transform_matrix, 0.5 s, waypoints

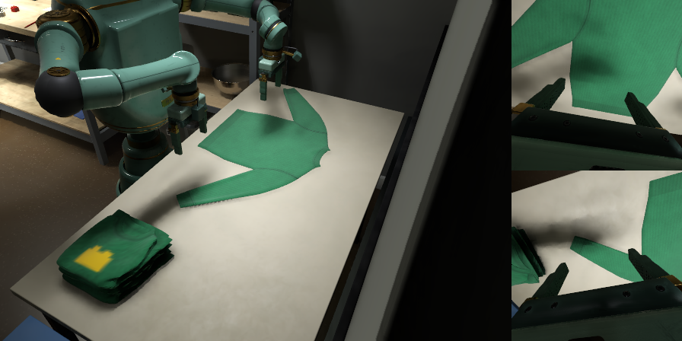R 373 -175 177, 0 0 -100, 0 100 0, 110. L 429 232 161, 0 0 -100, 0 -100 0, 110. Base. Camera 924 -854 763, -35 69 -63, 89 46 1
right matrix: -1.000 0.001 0.000 0.373 0.001 1.000 -0.001 -0.175 0.000 -0.001 -1.000 0.177; gripper: 0.110
left matrix: 1.000 0.000 0.000 0.429 0.000 -1.000 0.000 0.232 0.000 0.000 -1.000 0.161; gripper: 0.110
base: 0.000 0.000 0.000

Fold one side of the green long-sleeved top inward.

right matrix: -1.000 0.000 0.000 0.372 0.000 1.000 0.000 -0.175 0.000 0.000 -1.000 0.150
left matrix: 1.000 0.000 0.007 0.428 0.000 -1.000 -0.006 0.231 0.007 0.006 -1.000 0.134
